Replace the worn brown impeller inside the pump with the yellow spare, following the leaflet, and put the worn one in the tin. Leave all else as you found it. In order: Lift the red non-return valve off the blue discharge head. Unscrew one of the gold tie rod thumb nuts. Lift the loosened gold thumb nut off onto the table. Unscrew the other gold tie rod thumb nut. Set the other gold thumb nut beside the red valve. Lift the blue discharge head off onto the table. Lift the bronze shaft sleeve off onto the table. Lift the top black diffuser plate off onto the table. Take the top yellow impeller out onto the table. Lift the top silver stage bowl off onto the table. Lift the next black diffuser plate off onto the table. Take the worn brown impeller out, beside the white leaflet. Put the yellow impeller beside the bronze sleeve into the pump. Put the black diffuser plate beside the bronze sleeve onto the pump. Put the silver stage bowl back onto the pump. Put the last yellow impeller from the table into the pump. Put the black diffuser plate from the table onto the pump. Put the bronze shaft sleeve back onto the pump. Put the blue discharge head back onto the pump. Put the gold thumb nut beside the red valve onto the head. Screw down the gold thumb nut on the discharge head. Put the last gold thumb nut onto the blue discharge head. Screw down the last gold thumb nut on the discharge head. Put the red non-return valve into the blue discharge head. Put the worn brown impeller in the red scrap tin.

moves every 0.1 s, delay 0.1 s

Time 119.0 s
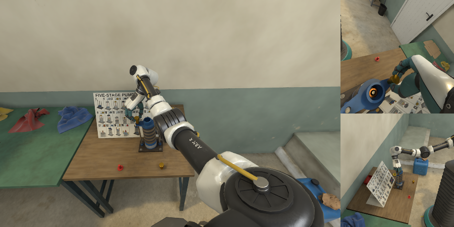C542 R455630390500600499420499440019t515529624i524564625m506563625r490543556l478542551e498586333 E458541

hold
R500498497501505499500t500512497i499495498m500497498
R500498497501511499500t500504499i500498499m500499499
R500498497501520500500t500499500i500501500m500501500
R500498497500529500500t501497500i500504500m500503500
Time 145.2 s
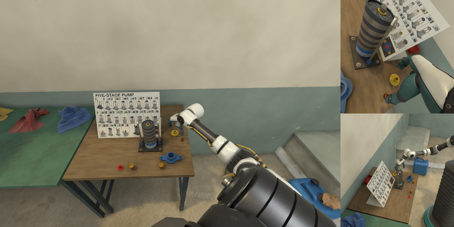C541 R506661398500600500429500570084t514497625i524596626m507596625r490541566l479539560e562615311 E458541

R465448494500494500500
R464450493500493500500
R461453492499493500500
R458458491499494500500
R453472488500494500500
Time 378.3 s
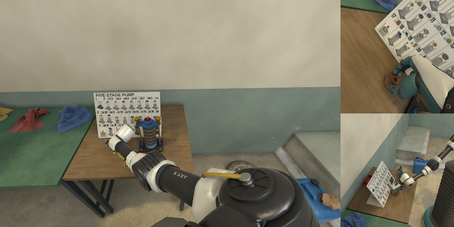C541 R429685390500600500456500590027t515525624i524567626m507568625r490540566l479539560e484611306 E458541

Rt500499500i499498500m499499500
Rt501506497i499496498m499497498r500500499l500500499
Rt501513495i498491497m499494496r500500497l501500497
Rt502519493i498490496m500492496
Rt502518494r500500497l501501497
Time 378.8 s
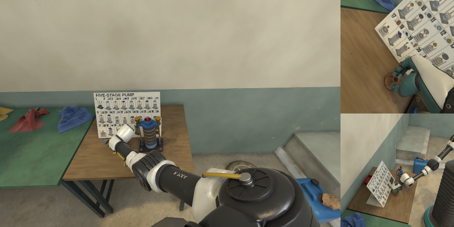C541 R429685390500600500456500590014t515531624i524560625m506560625r490540565l479539558e484611306 E458541

R500492499t502517495r500500497l501500497
R500482499i499491497l500500498
R500467498r500500497l500500498
R501452498500499499500
R502442497500498499500r500501497l500501498
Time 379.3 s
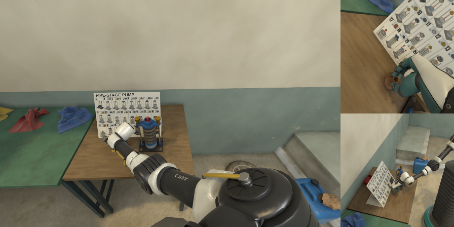C541 R430677390500600500456500590013t515532624i524559625m506560625r490540560l479539554e486615303 E458541

R504439498500498500500
R505438498500498500500
R507439498500498500500r499501498l500501499
R510439497500498500500
R513441497499498500500
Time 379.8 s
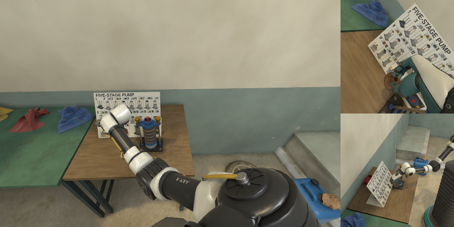C541 R432650390500600501453499588013t515532624i524559625m506560625r490541557l479540552e487616303 E458541

R517440497
R521442496500499499500r500502499l500501499
R527446495500498499500
R533449495
R539453499
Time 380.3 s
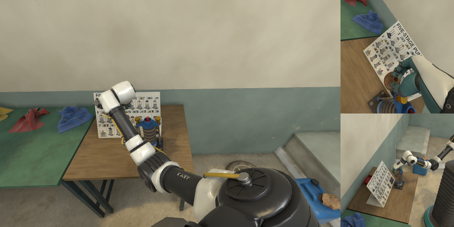C541 R441623388500600500450500587013t515532624i524559625m506560625r490543556l478542551e488613307 E458541

R544459504500499500500
R547465509500498500500
R550468514
R550471517499498500500
R550474519
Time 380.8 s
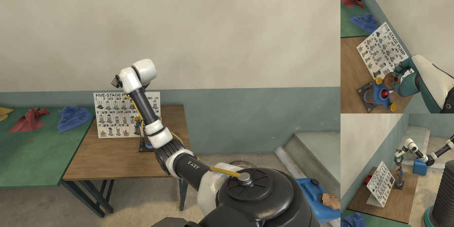C541 R463604391500600501448499585013t515532624i524559625m506560625r490543556l478542551e503610320 E458541

R550476521500498500500
R550479523500498500500
R550480525500498500500
R549482525500498500500
R543484522
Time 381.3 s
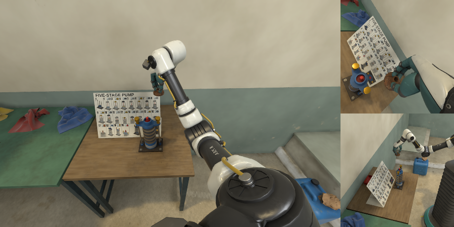C541 R488593402500600500445500584013t515532624i524559625m506560625r490543556l478542551e528600333 E458541

R532488516
R519492510
R508496503
hold
R500498498
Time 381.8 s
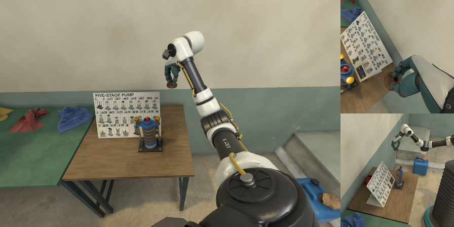C542 R502588410500600500444500583013t515532624i524559625m506560625r490543556l478542551e540592336 E458541

hold
hold
B499498501
B498496503
B497493505
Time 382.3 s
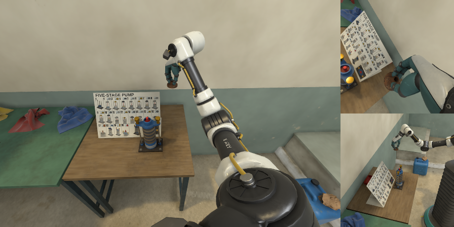C541 R502588410500600500444500583013t515532624i524559625m506560625r490543556l478542551e541592336 E458541

Rt501517494 B496490507
R500498499500499500500 B495486509
B494484511
B493481513
R500498498 B492478515
